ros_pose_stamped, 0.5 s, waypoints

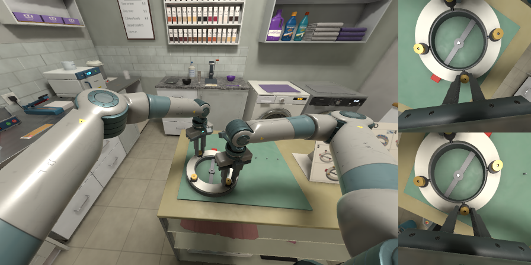R 434 -234 908, 0 0 -100, 2 -100 0, 37. L 635 -159 907, 0 0 -100, -32 95 0, 26. Base. Camera 140 -25 1421, 78 -20 -60, -26 -97 0
right_pose: {position: {x: 0.4337, y: -0.2339, z: 0.9083}, orientation: {x: 1.000, y: 0.012, z: -0.002, w: 0.001}}
right_gripper: {position: 0.0371}
left_pose: {position: {x: 0.6347, y: -0.1586, z: 0.9074}, orientation: {x: -0.165, y: 0.986, z: 0.001, w: 0.001}}
left_gripper: {position: 0.0257}
base: {forward: 0.0000, left: 0.0000, turn_left: 0.000}

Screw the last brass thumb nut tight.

right_pose: {position: {x: 0.4343, y: -0.2341, z: 0.9081}, orientation: {x: 0.799, y: 0.601, z: -0.002, w: -0.001}}
left_pose: {position: {x: 0.6351, y: -0.1587, z: 0.9072}, orientation: {x: 0.450, y: 0.893, z: 0.000, w: 0.000}}
left_gripper: {position: 0.0000}
